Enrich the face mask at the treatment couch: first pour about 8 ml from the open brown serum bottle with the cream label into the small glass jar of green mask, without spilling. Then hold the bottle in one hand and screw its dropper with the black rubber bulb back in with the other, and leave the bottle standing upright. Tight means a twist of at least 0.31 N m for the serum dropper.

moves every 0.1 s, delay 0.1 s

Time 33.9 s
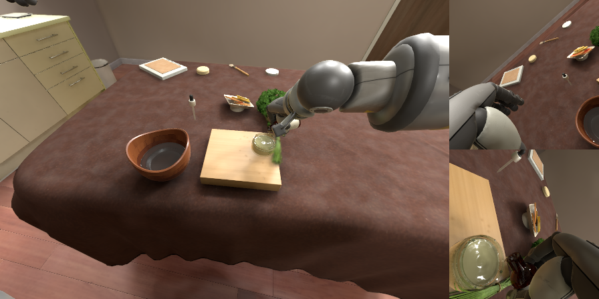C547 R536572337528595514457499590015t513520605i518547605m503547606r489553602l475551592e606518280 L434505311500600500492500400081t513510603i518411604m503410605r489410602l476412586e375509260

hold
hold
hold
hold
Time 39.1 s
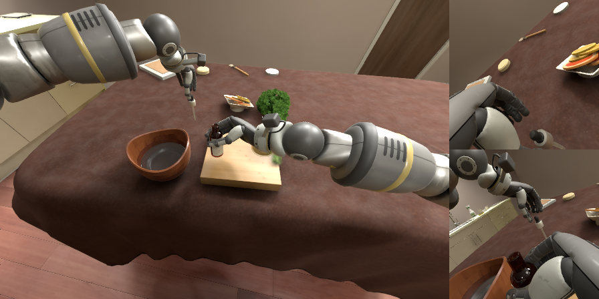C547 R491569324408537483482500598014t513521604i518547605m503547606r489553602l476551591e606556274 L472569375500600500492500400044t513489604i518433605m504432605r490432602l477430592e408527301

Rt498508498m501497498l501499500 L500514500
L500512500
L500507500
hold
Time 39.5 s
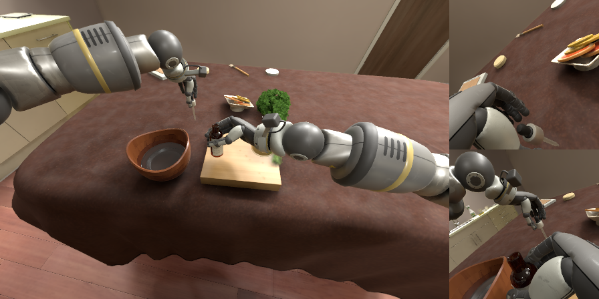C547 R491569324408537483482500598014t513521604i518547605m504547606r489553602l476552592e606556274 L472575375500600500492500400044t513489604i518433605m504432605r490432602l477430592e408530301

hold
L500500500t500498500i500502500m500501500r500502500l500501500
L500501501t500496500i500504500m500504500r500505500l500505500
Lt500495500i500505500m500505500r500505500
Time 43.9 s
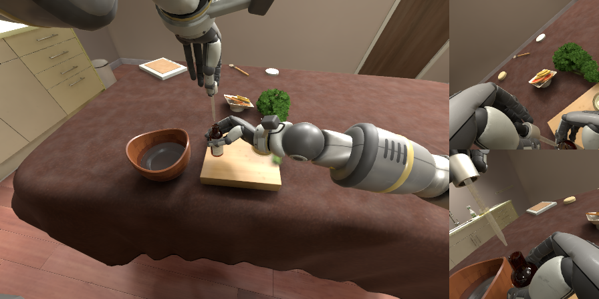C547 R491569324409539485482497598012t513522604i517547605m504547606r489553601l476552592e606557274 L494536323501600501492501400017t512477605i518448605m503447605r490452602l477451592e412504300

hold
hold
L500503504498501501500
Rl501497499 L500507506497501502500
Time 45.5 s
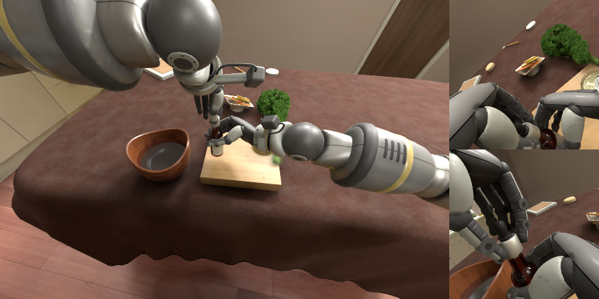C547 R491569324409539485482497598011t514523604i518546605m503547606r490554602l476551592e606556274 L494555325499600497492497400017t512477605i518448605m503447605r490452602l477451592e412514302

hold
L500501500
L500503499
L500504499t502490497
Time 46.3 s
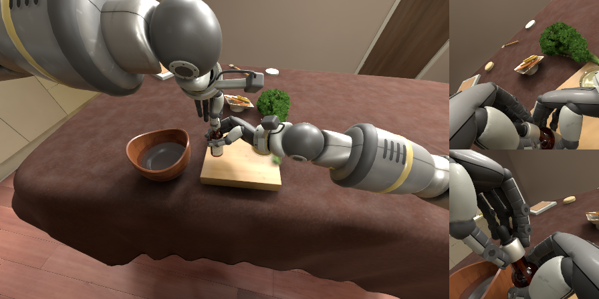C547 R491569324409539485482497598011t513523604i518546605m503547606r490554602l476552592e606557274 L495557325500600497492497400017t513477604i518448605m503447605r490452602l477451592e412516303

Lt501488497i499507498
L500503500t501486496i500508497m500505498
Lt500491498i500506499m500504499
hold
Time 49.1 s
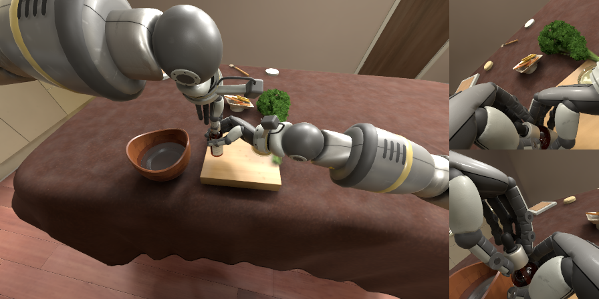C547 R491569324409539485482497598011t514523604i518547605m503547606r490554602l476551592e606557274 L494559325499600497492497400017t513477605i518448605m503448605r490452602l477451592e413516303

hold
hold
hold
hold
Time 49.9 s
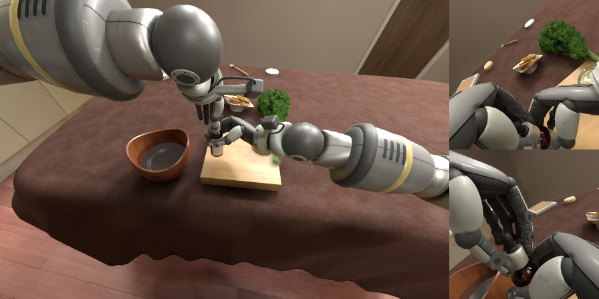C547 R491569324409539485482497598011t514523604i518547605m503547606r490554602l476551592e606557274 L495559325499600497492497400017t513477605i518448605m503448605r490452602l477451592e413516303

hold
hold
hold
hold
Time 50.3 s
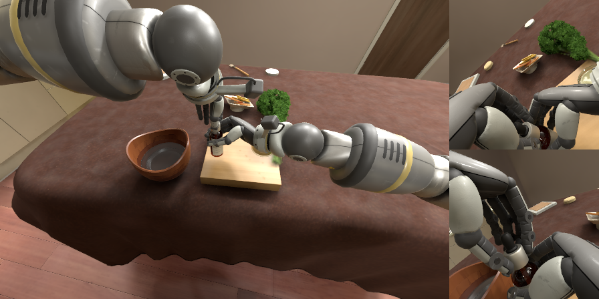C547 R491569324409539485482497598011t514523604i518547605m503547606r490554602l476551592e606557274 L495559325499600497492497400017t513477605i518448605m503448605r490452602l477451592e413516303

L500501500500504500500
L500501500500521500500e483503492
L500501499500540499500
L499501499500548498500
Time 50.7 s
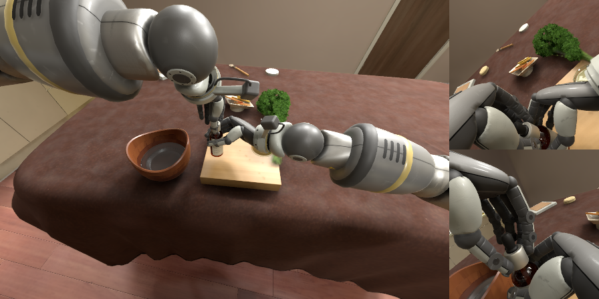C547 R491569324409539485482497598011t514523604i518547605m503547606r490554602l476551592e606557274 L495559325499600497471497404017t513477605i518448605m503448605r490452602l477451592e406518299

R500499500 L499501499500549497500e473512482
L499501499501547497500
L499501499501545497500
L499502500500544498500
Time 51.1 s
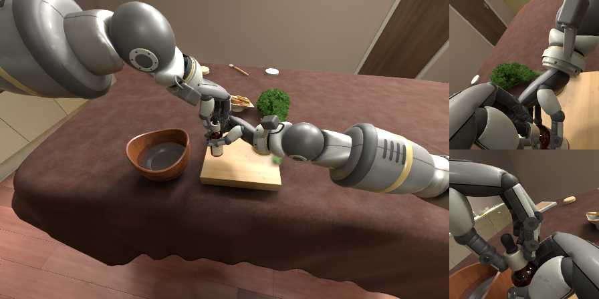C547 R491569324409539485482497598011t514523604i518547605m503547606r490554602l476551592e606557274 L494559324500600498415499447017t513477604i518448605m503448605r490452602l477451592e398523294

L500501501500544498500e506522506
L500501500501546498500
L499501499501548498500
L499501500500550498500
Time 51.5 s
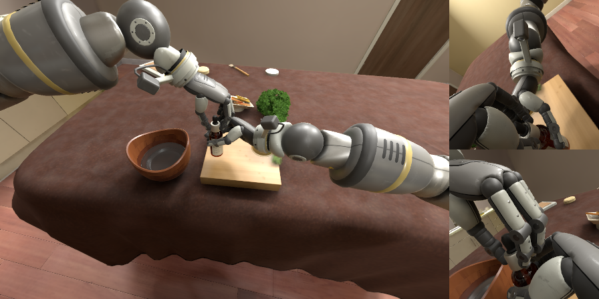C547 R491569324409539485482497598011t514523604i518547605m503547606r490554602l476551592e606557274 L494559324502600499401502511017t513477604i518448605m503448605r490452602l477451592e403531298

L499501500500551498500
L499502500500551498500e536503520
L499501500500551498500e538495519
L499501501501552498500
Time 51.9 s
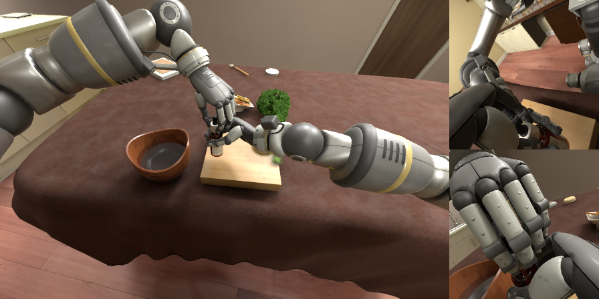C547 R491569324409539485482497598011t514523604i518547605m503547606r490554602l476551592e606557274 L494559324504600497435505576016t513477604i518448605m503448605r490452602l477451592e418533306

L499501501501552498500e538486514
L500501501501551499500e535468511
L500501501501550499500e533458506
L500501501501550498500t499491498i499506499m501504499e531458502
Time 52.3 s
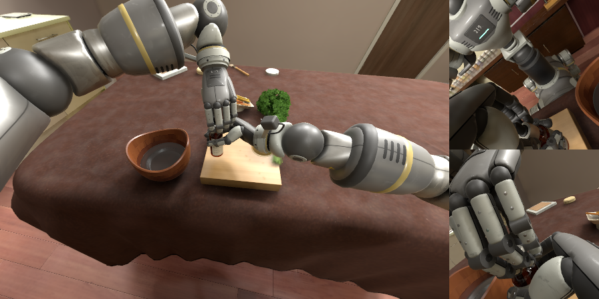C547 R491569324409539485482497598011t514523604i518547605m503547606r490554602l476551592e606557274 L494559324504600495507505600016t513477604i518448605m503448605r490452602l477451592e433521310

L499501501501551498500t499490497i499506498e529458498
L499502501500543499500t499494498i500504499m500503499e523465497
L500501500500523499500t500499500i500501500m500501500
Lt501500500i501499500m499500500
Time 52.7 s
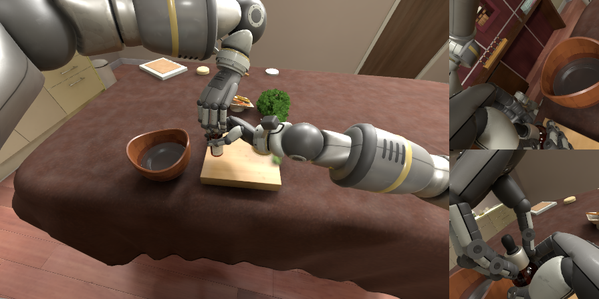C547 R491569324409539485482497598011t514523604i518547605m503547606r490554602l476551592e606557275 L493559324502600493566504575018t512478604i517448605m504448605r490452602l477451592e442508310

Li500499500m500499500r500499500l500499500
L501500500500500500500t501500500i500499500m500498500r500498500l500498500
L501500500i500498500m500498500r500498500l500498500
Lt500504500i500496500m500495500r500495500l500495500
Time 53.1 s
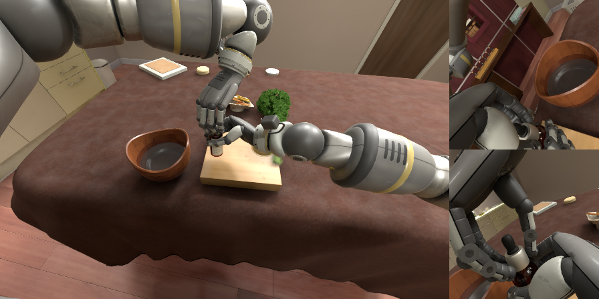C547 R491568324409539485482497598011t514523604i518547605m503547606r490554602l476551592e606557274 L494559324502600493568504573020t513479605i518447605m503446605r490451602l477450592e442508310

Lt500505500i500493500m500492500r500491500l500491500
Lm500494500r500491500l500489500
Lr500492500l500491500
hold
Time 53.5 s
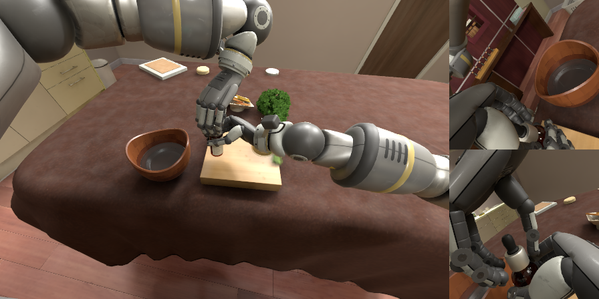C547 R491568324409539485482497598011t514523604i518547605m503547606r490554602l476551592e606556274 L493559324502600493568504573030t512482604i518440605m503439605r490442602l477439592e442508310

Lt500503500i500499500
L500500500500493500500e500493498
L500500499500475501500e495488496
L500500499501460502500t501503500
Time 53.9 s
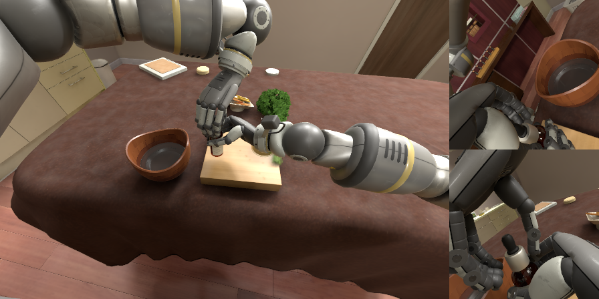C547 R491568324409539485482497598011t514523604i518547605m503547606r490554602l476551592e606556274 L494559324502600493561504579032t512483604i518439605m503438605r490438602l477436592e441505309

L499500500500455503500
L499501501499454503500e474503496
Rt500514496i499491497l502498499 L500500500500454503500
L500499499500454503500t502502501
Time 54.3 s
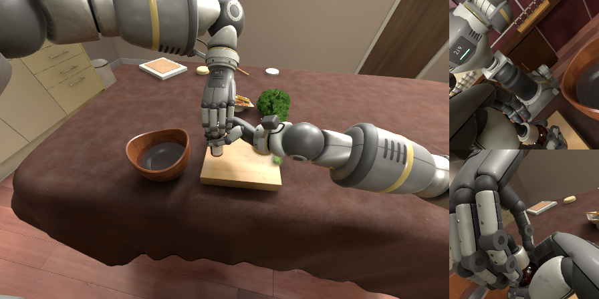C547 R491569324409539485482497598011t514523604i518547605m503547606r490554602l476551592e606556274 L494559324502600495499505600033t512484604i518439605m503438605r490438602l477436592e431506307

L500500499499454502500t500499501e462509490
Rl501499500 L500501500499454502500t500498500
L500500499499455502500l499501500
L501499499500455502500e468489481
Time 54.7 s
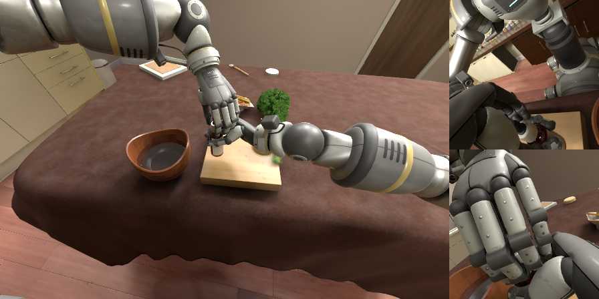C547 R491569324409539485482497598010t514524603i518547605m503547606r490554602l476552592e606557274 L493560324501600496435504576033t513484605i518439605m503438605r490438602l477436592e415508302

L501500499500454502500t499499500
L501500500499454502500
L501500500499454501500l499500500
L501499500500455501500
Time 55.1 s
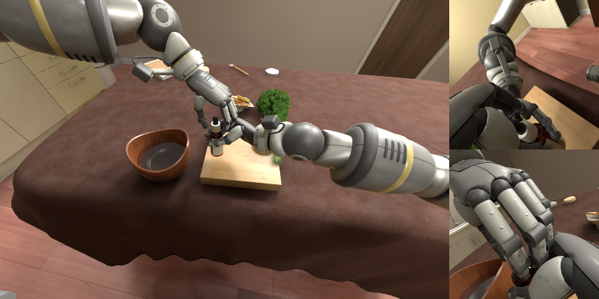C547 R491569324409539485482497598010t513524603i518547605m503547606r490554602l476552592e606556274 L494560324501600496401501517032t513483605i518439605m503438605r490438602l477437592e404500293

L502499500500458502500
Re499500500 L502500501499461502500t500498500i500501500m500502500r499503500l500502500e521446480
L500501503499467501500t500495500i500504500m500505500r498506500l500505500
L498501503500474501500t500495500m500505500r498505500e530457483
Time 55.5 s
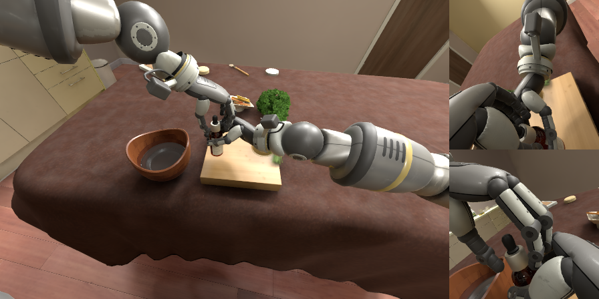C547 R491569324409539484482498598010t513524603i518547605m503547606r490554602l476552592e606556275 L495559323501600496409499459030t513482605i518439605m503440605r491439602l477438592e411480284

L499501501500479501500t500495500i500504500m500505500r499505500l500505500e519477491
L500500501499480501500t500495500i500504500m500505500r500506500l500505500e511491497
L501499501499483501500t500496500i500504500m500505500r500506500l500505500e505495499
Lt500501500i500504500m500501500r500506500l500506500
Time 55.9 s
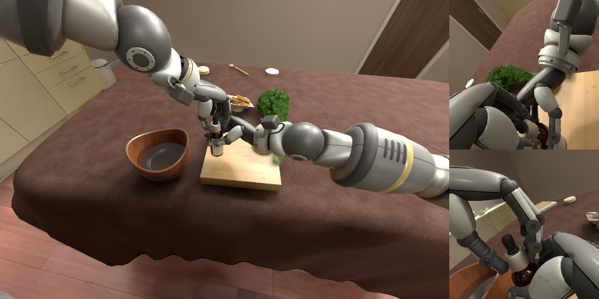C547 R491569324409539485482497598010t513524603i518547605m503547606r490554602l476552592e606557274 L494560324501600495426498432020t512477605i518444605m503445606r489446602l477444592e416473282

Lt501494499i500501500m500502499l500503500
Lt502487496i500503499m500503498l500502500
Lt503482494i499505498m500504498
Lt502484495i499506498m500505498
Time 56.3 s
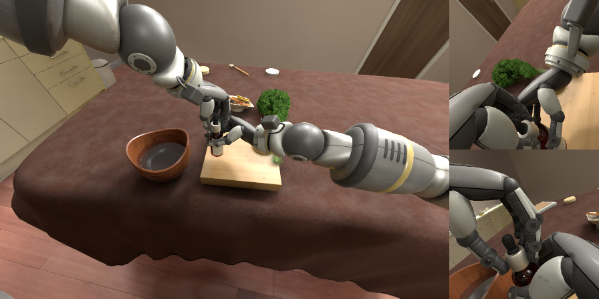C547 R491569324409539485482497598010t513524603i518547605m503547606r490554602l476552592e606556274 L494559324501600495429497429018t512475604i518445605m503445606r489451602l477448592e417473282

Rt500513497l500498500 Lt501491497i499505498m500505498
Lt501492498
Li500505499
Li500504499
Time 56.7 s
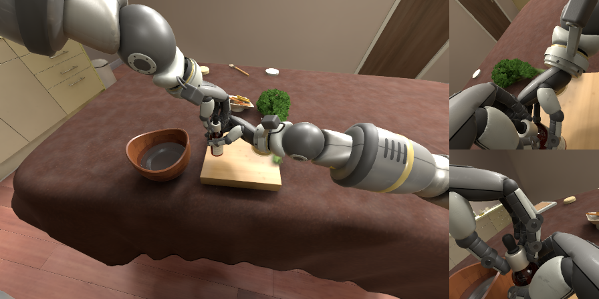C547 R491569324409539485482497598010t513524603i518547605m503547606r490554602l476552592e606556274 L494559324501600495429497429018t513475604i517445605m503446605r489451602l477449592e417473282

Rt501518495i499488496m500494497l500497499 Lt501487496i500506498
Rt502524492i498485494m501492496r500498500 Lt501482494i500508498m501506498
Rt502524491i498484493l501497499 L500500500501503500500e495505502
Rr500497499 L500500500501514499500i499509498m501507498e478523508
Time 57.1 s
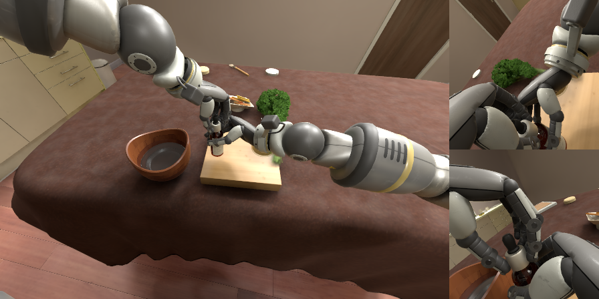C547 R491568324409539485482497598009t514525603i516547605m504546606r490553602l475551592e606556274 L494560324501600495429497430017t513474604i518445605m503445606r489451602l477449592e416474282

Ri501483493r500497499 L500499500500524499500i499510497e464545516
L499500500500529499500m500509497e463556517
L499500500501534498500e471562517
Rt500523492i495487495 L499500499501537498500t501481493i500511497e482562518
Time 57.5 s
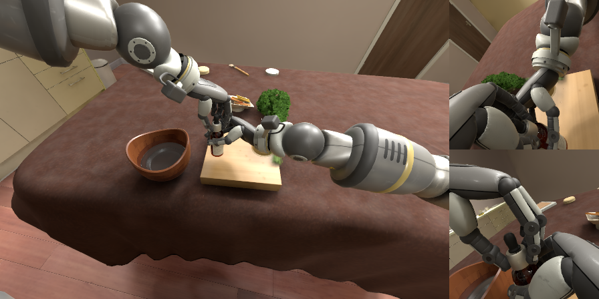C547 R491569324409539485482497598008t514524603i522544605m504545605r490553602l476551592e606556274 L495559324501600495409499459016t514474604i517445605m503446606r489451602l477449592e402496289

L498500500500540498500t500478491i500513496m501509496
L499501501500544499500t500476490i499514495
Ri497485493l502498500 L500500500501547498500t499484495i499510497m501508497
L500500499501547498500
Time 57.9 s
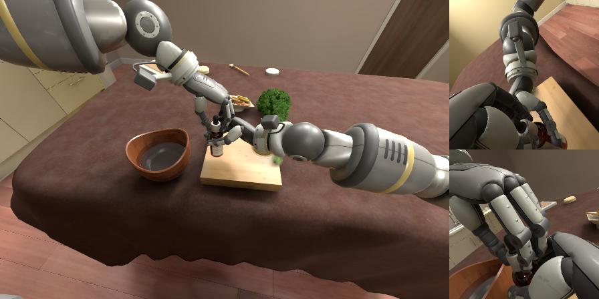C547 R491568324409539485482497598009t514524603i518546606m504545605r490553602l475550592e606557274 L494559324501600495402502520016t513473604i518445605m503445606r490453602l477449592e404513297

L499501500501547498500m501509496r500498501e530512520
L499501500501547498500t501481493i500511497
Rm500495498 L499499500501547498500t502483494i500509497e535504517
L499500500501547499500t502481493i500510497
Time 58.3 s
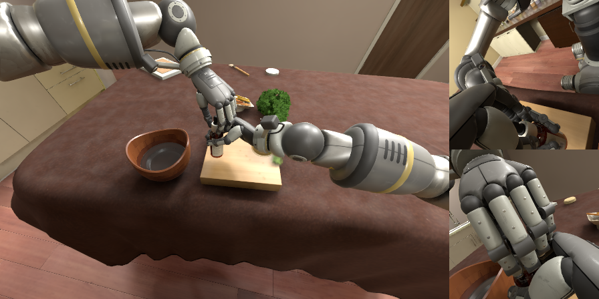C547 R491568323409539485482497598008t514524603i514545604m504544605r490552601l475550592e606557274 L494560324502600496438505579016t511474604i518446605m503445606r489451603l477449592e418518305

L499500500501542499500t503478491i499511496m501510496e533496511
L499500500501534500500t503475490i499512496
L499499500501522500500
hold
